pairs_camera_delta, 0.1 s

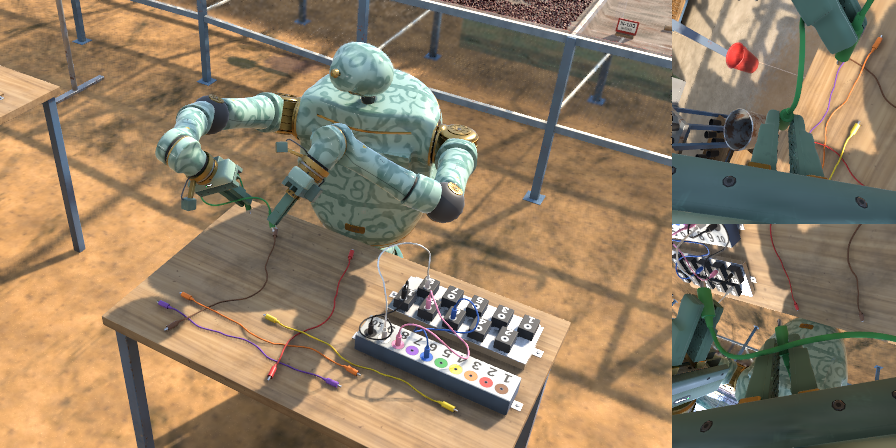R -207 -54 1721, 56 46 69, -82 18 55, 11. L -133 -12 1680, -61 79 7, 17 5 98, 12. Base. Camera 1341, 4 -79 -61

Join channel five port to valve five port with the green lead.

R: position x=+1 y=+1 z=-1 rotation rx=+0.1 ry=-0.1 rz=+0.1 grip=-11 | L: position x=+1 y=+1 z=-1 rotation rx=+0.1 ry=+0.0 rz=+0.1 grip=-12 | base forward=+3 left=+7 turn_left=+3.0
